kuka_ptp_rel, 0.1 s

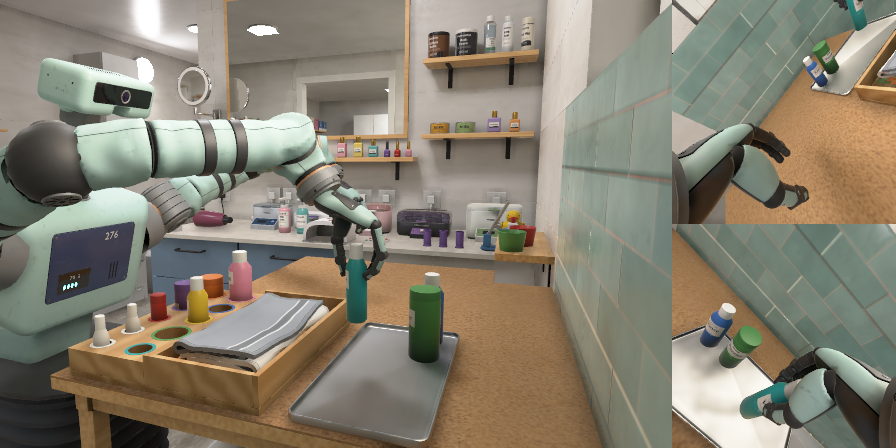R joints 124 40 -86 70 -125 88 -143, 676 -45 156, 1 0 -100, 100 -6 1, 22, tips 13 20 105, 18 54 105, 3 55 105. L joints 142 102 -113 110 116 -69 45, 534 348 154, 0 1 -100, -98 18 0, 42, tips 13 -12 105, 18 -66 106, 4 -67 105. Torso joints 144. Base. Camera 859 -653 307, -33 93 -14, 94 33 0

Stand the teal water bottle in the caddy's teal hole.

R: PTP_REL {A1 0.83, A2 1.99, A3 -0.58, A4 4.34, A5 -0.79, A6 2.13, A7 3.91}
R: GRIP(7.6)
